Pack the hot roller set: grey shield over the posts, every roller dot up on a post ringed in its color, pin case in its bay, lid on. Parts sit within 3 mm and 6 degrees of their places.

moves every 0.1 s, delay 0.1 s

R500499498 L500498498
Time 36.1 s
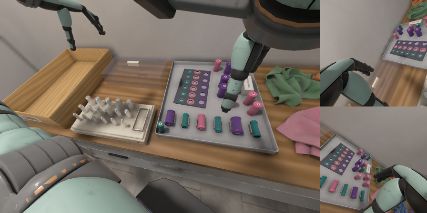C553 R520535283500600500559500581080t513490603i518589604m503590605e574488232 L438535341500600500441500419081t513510603i518411604m503410605e377539293 E537543

B500500502
B499500509
B499500518
B499500527
B498499536
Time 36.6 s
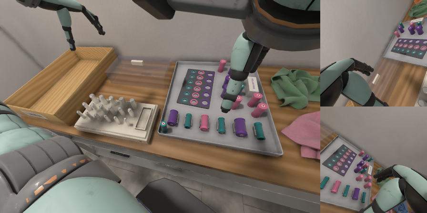C553 R520535283500600500559500581080t513490603i518589604m503590605e573487232 L438535341500600500441500419081t513510603i518411604m503410605e377539293 E537543

B497499544
B497499551
R500498498 B497499558
B496499564
B496499569
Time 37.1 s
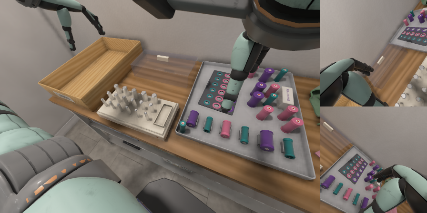C553 R520535283500600500559500581080t513490603i518589604m503590605e573487232 L438535341500600500441500419081t513510603i518411604m503410605e377539293 E537543

B496499573
B495499576
B495499579
B495499580
B495499580
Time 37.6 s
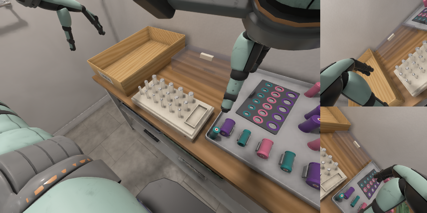C553 R520535283500600500559500581080t513490603i518589604m503590605e574487232 L438535341500600500441500419081t513510603i518411604m503410605e377539293 E537543

B495499579
B496499576
B496498573
B496498570
B496499565
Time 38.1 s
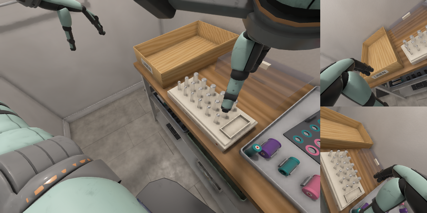C553 R520535283500600500559500581080t513490603i518589604m503590605e574488232 L438535341500600500441500419081t513510603i518411604m503410605e377539293 E537543

B496500558
B497500551
B498499544
B498499537
B498500528
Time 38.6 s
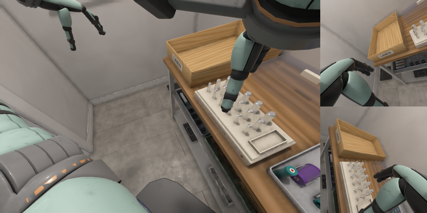C553 R520535283500600500559500581080t513490603i518589604m503590605e574488232 L438535341500600500441500419081t513510603i518411604m503410605e377539293 E537543

B499500519
B499500510
hold
hold
hold
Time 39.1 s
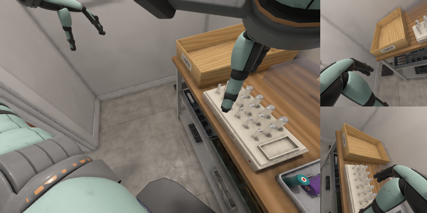C553 R520535283500600500559500581080t513490603i518589604m503590605e574488232 L438535341500600500441500419081t513510603i518411604m503410605e377539293 E537543

E491499
E467497
E435494
E407492
E395491
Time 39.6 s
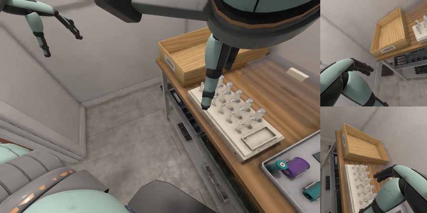C553 R506535287500600500540500592080t513490603i518589604m503590605e571488249 L414535325500600500460500408081t513510603i518411604m503410605e365539265 E524542

E403492
E431494
hold
hold
hold
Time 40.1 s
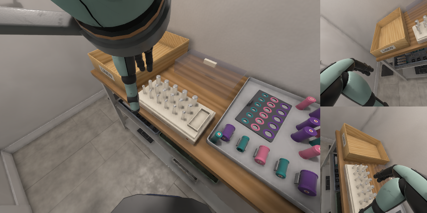C552 R485536288500600500506500600080t513490603i518589604m503590605e558488273 L385536291500600500494500400081t513510603i518411604m503410605e359540218 E503540

hold
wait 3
R501498499500501501500
R501497501499503503500
R500496505499507507500
R500494510498513513500
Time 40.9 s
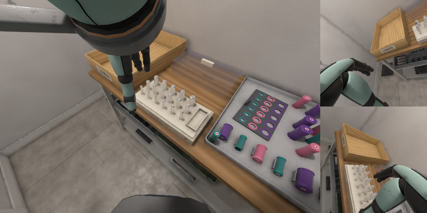C552 R484535288497600499509501600080t513490603i518589604m503590605e559489275 L384536290500600500495500400081t513510603i518411604m503410605e360540217 E503540

R500491515496519518500
R502489520495524522500
R504487525494530525500
R508486530492535528500
R513486536490540531500
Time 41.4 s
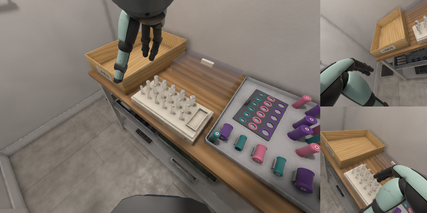C552 R483530300457590500548522585080t513490603i518589604m503590605e566497280 L384536290500600500495500400081t513510603i518411604m503410605e360540217 E503540

R520487542489546533500
R528489547487551534500
R537493550485554535500
R546498551483558535500
R556505550481562535500
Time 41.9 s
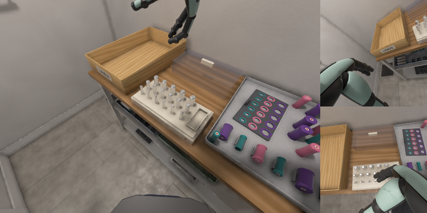C552 R497524327427554542563577511080t513490603i518589604m503590605e579512285 L384536290500600500495500400081t513510603i518411604m503410605e359540217 E503540

R564512547479564534500
R570518542478565532500
R573524535477566530500
R575529526476566529500
R575533518476565527500
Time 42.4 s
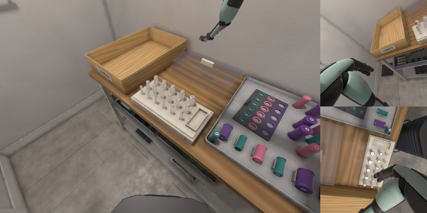C552 R536534352483552583471578445080t513490603i518589604m503590605e594529284 L384536290500600500495500400081t513510603i518411604m503410605e359540217 E503540

R572534510476563525500
R568534503477560523500
R563533498479557521500
R557530495480553519500
R551527492482549517500
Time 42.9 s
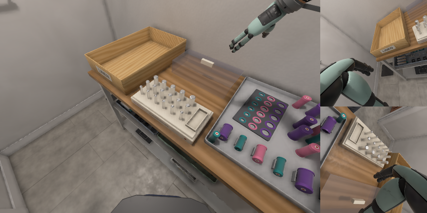C552 R575554354529587540405531502080t513490603i518589604m503590605e605541277 L384536290500600500495500400081t513510603i518411604m503410605e359540217 E503540

R544524490484543514500
R537520490486537512500
R530515491488532510500
R524512492491525508500
R518508494494518505500
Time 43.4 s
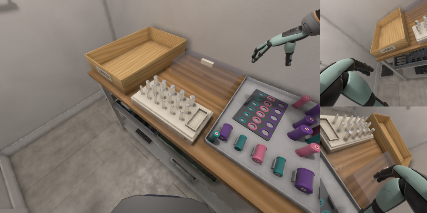C552 R596567348517598494423517562080t513490603i518589604m503590605e611547271 L384535290500600500495500400081t513510603i518411604m503410605e359540217 E503540

R511504496496511503500
R504501497
R500499498500501500500
R500498499
hold
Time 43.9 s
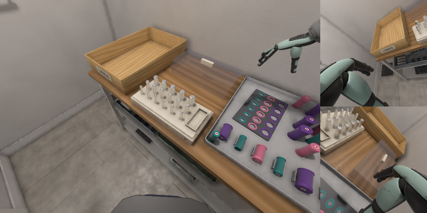C552 R600569347512598487432517571080t513490603i518589604m503590605e612547270 L384536290500600500495500400081t513510603i518411604m503410605e359540217 E503540

hold
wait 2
R499498498
hold
hold
R500500499 L500499500
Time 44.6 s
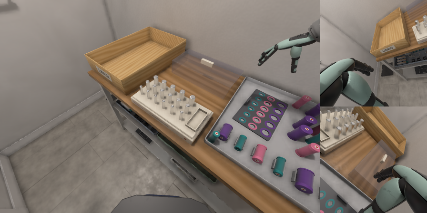C552 R600569347512598487432517571080t513490603i518589604m503590605e612547270 L384536290500600500495500400081t513510603i518411604m503410605e359540217 E503540

R500508499t500506501i500494501m500494500 L499501507500504500500
R500519499t500511501i500489501m500488500 L499504516500508500500
R500532499t500512501i500488501m500488500 L498508525500512500500
R500541499t500512500i500489500m500488500 L498510532501516500500
R500546499t500511500i500489500m500488500 L501512535501518500500
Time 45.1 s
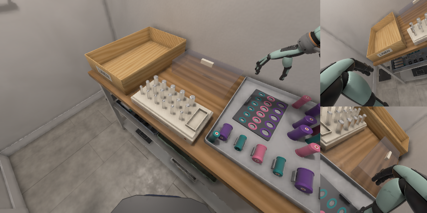C552 R600583347512598487432518571060t513503605i518575606m503576605e613555268 L383539301500600499477499403081t513510603i518411604m503410605e359538223 E503540

R501547498t500512500i500490500m500488500 L506515534501518500500
R501545498t500512500i500489500m500488500 L512517529501517500500
R501541498t500511500i500488500m500489500 L517516523501516500500
R500530498t500509500i500494500m500495500 L516513515502512500500
R500518499t500503500i500496500m500496500 L512508508502508500500
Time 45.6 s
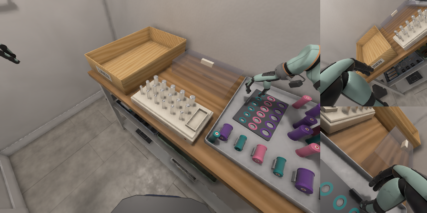C552 R600606346512598487432518571027t513519605i518559606m503559605e612567265 L389548316500600499449499414081t513510603i518411604m503410605e361531231 E503540

R499508499i500497500m500499500 L507503503501504500500
Rt500506498i500493498m500496499 L502500500
Rt500502500i500499500m500499500
hold
hold
Ri500501500
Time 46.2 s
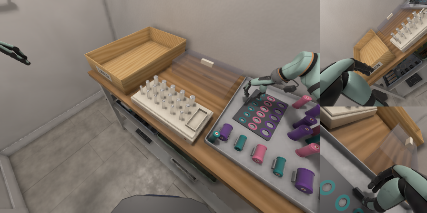C552 R600609347512598487432517571021t513522605i518556606m504557605e612569265 L391550318500600500446500416081t513510603i518411604m503410605e362530232 E503540

L501498498
L501497497
L500497497
hold
hold
R501505499
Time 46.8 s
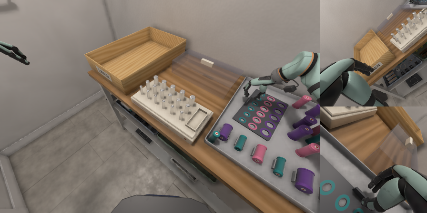C552 R600609347512598487432517571022t513522605i518556605m504557605e612568265 L391549317500600500446500416081t513510603i518411604m503410605e362531232 E503540

R501511499
R501513499
R500513499
R500512499
R500509498
